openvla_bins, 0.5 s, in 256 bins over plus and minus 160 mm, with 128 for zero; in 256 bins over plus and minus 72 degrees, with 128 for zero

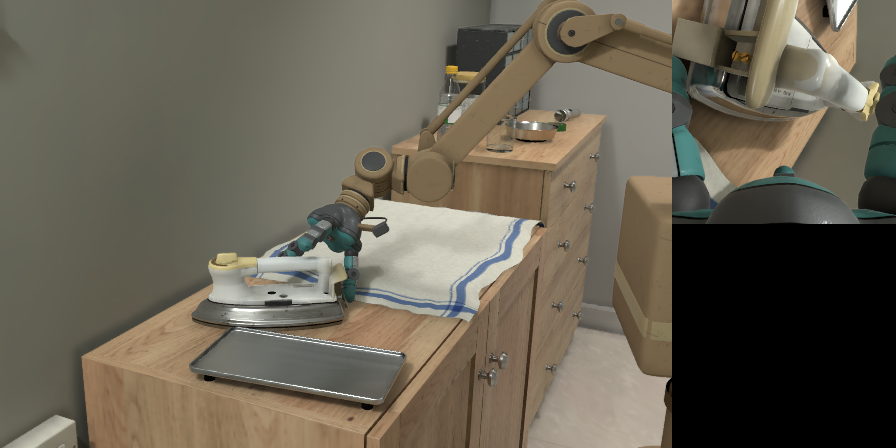R -39 71 1336, -50 76 -41, -79 -60 -14, 133, tips 0 -80 120, 70 40 120, -70 40 120. Camera 526, 1 -96 -29

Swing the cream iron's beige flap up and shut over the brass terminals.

125 129 128 128 128 128 255 128 128 128 128 128 128 128 128 128
